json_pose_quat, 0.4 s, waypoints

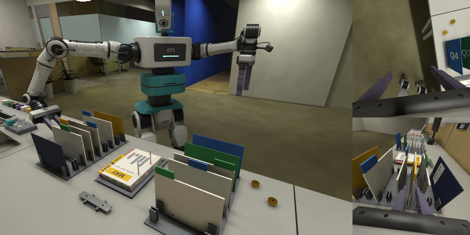R 173 -594 100, 71 46 -53, 54 -84 1, 27. L 520 200 302, 0 0 -100, 49 -87 0, 128. Base. Camera 1130 -510 512, -81 45 -38, 48 87 1
{"right": {"position": [0.173, -0.594, 0.100], "rotation": [0.135, -0.838, -0.248, -0.466], "gripper": 0.027}, "left": {"position": [0.520, 0.200, 0.302], "rotation": [0.001, -0.968, -0.252, 0.000], "gripper": 0.128}, "base": [0.000, 0.000, 0.000]}

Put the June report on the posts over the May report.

{"right": {"position": [0.173, -0.595, 0.100], "rotation": [0.134, -0.839, -0.248, -0.466], "gripper": 0.000}, "left": {"position": [0.520, 0.201, 0.301]}}
